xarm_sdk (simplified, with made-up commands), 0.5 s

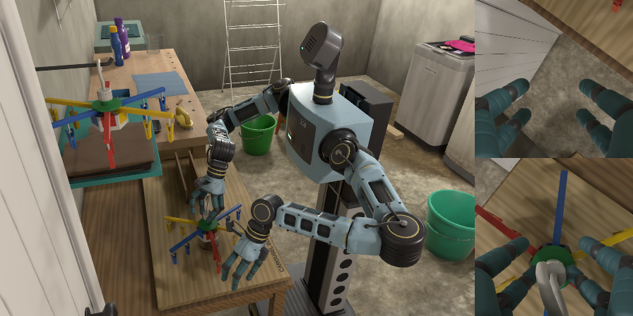R 455 54 947, 35 26 -90, 60 -80 0, 50, tips 19 -33 131, 19 33 131, -19 20 133, -19 -22 133. L 421 327 948, 37 9 -92, -76 -54 -36, 50, tips 19 33 131, 19 -33 131, -19 -34 131, -19 33 131. Base. Camera 612 944 1750, -24 -80 -54, -96 28 1
right.set_servo_cartesian([455.3, 54.5, 946.9, 179.7, -26.0, 37.0])
right.set_gripper_position(379)
right.move_thumb(18.7, -32.8, 131.0)
right.move_index(18.6, 33.2, 131.3)
right.move_middle(-18.6, 19.7, 133.1)
right.move_ring(-18.6, -21.6, 133.0)
left.set_servo_cartesian([420.9, 326.9, 948.5, -158.7, -7.3, -57.8])
left.set_gripper_position(382)
left.move_thumb(18.6, 33.5, 131.1)
left.move_index(18.6, -33.0, 131.2)
left.move_middle(-18.6, -33.6, 131.4)
left.move_ring(-18.6, 33.2, 131.1)
base.move(0.0, 0.0, 0.0)

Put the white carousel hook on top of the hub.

right.set_servo_cartesian([454.7, 55.3, 939.3, 179.7, -26.0, 37.0])
right.set_gripper_position(383)
right.move_thumb(18.7, -33.4, 130.9)
right.move_index(18.6, 33.4, 131.3)
right.move_middle(-18.6, 11.5, 131.2)
right.move_ring(-18.6, -13.5, 131.5)
left.set_gripper_position(384)
left.move_thumb(18.6, 33.3, 131.1)
left.move_index(18.6, -33.3, 131.3)
left.move_middle(-18.6, -33.2, 131.3)
left.move_ring(-18.6, 32.9, 131.1)
base.move(-0.1, 0.1, 0.0)
